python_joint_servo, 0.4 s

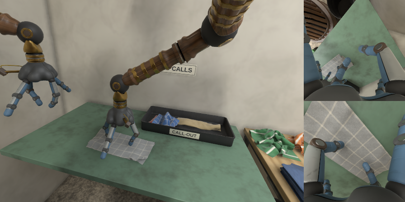R joints 7 78 -123 94 73 -58 8, 525 89 29, -1 0 -100, 5 100 0, 85, tips 0 -52 179, 144 0 160, 0 53 179, -146 0 158. L joints 84 91 -117 133 71 -70 -36, 437 407 207, 0 0 -100, -4 100 0, 40, tips 0 30 179, 146 0 158, 0 -29 179, -146 0 157. Torso joints 479. Base. Camera -42 -196 485, 90 22 -36, 26 -96 6
right.servo_j([0.131, 1.356, -2.151, 1.639, 1.277, -1.019, 0.135])
right.gripper.move(0.085)
right.move_thumb(0.000, -0.052, 0.179)
right.move_index(0.144, 0.000, 0.160)
right.move_middle(0.000, 0.053, 0.179)
right.move_ring(-0.146, 0.000, 0.158)
left.servo_j([1.460, 1.592, -2.041, 2.318, 1.248, -1.216, -0.621])
left.gripper.move(0.040)
left.move_thumb(0.000, 0.030, 0.179)
left.move_index(0.146, 0.000, 0.158)
left.move_middle(0.000, -0.029, 0.179)
left.move_ring(-0.146, 0.000, 0.157)
torso.move(0.479)
base.move(0.000, 0.000, 0.000)

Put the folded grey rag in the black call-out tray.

right.servo_j([0.128, 1.343, -2.155, 1.629, 1.264, -1.013, 0.136])
right.move_thumb(0.000, -0.053, 0.179)
right.move_index(0.147, 0.000, 0.156)
left.move_thumb(0.000, 0.029, 0.179)
left.move_index(0.146, 0.000, 0.157)
